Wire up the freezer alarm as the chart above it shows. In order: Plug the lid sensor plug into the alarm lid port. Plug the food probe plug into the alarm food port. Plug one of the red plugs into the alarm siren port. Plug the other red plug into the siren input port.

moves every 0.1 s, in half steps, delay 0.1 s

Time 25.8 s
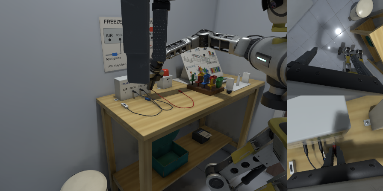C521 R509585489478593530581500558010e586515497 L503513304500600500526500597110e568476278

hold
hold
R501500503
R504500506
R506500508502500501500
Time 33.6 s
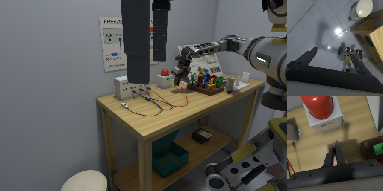C521 R552585509480593531584500554010e633523509 L503513304500600500526500597110e568477278

R474506531500494500500
R481506523
R490504511
hold
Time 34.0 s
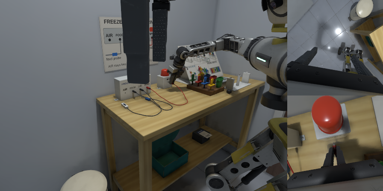C521 R546585516479593530581500559010e629522509 L503513304500600500526500597110e568477278

hold
R502500501
hold
hold
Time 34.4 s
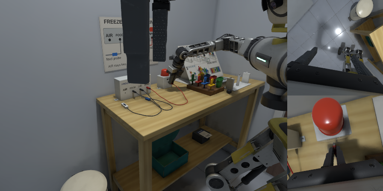C521 R546586516478593530581500559010e628522509 L503513304500600500526500597110e568477278

R501500503
R504500506
R505500510499500502500
R502500511
R500500511
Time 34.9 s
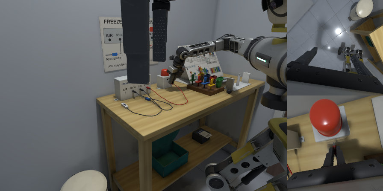C521 R547586517478593530581500559010e630522509 L503513304500600500526500597110e568477278

R497500509
R495500509
R493500508
R494500513
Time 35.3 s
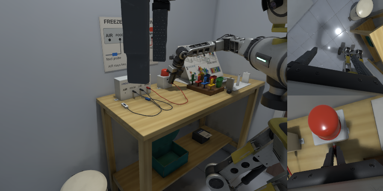C521 R546586519478593530581501559010e629522509 L503513304500600500526500597110e568477278

R493500514
R490500516
R490500518
R489500519
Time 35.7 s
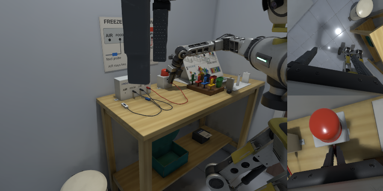C521 R545585520478593529581501559010e628522509 L503513303500600500526500597110e568477278

R489500519
R490500518
hold
hold
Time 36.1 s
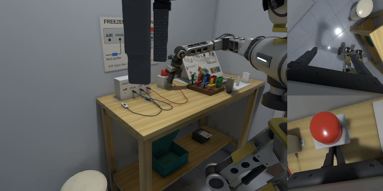C521 R545585521479594528581501559010e627522509 L504513303500600500526500597110e568477278

R494500511
R498500506
R502500501
R503500499
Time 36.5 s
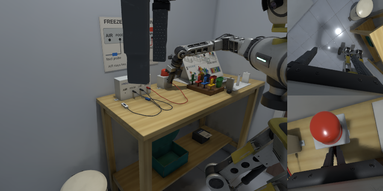C521 R545586521478593529581501559010e628522509 L503513304500600500526500597110e568477278

R503500499
hold
hold
R502500501501500498515
R501500503
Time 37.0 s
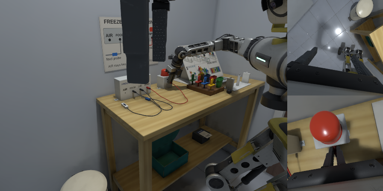C521 R545586521477593530581501559010e628522509 L503513304500600500526500597110e568477278

R499500502500500500500
hold
hold
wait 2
R505482493
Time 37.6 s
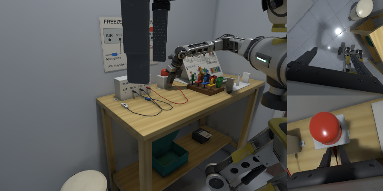C521 R545586521478593530581500559025e628522509 L503513304500600500526500597110e568477278

R512462485
R520444473
R528436461
R537442447
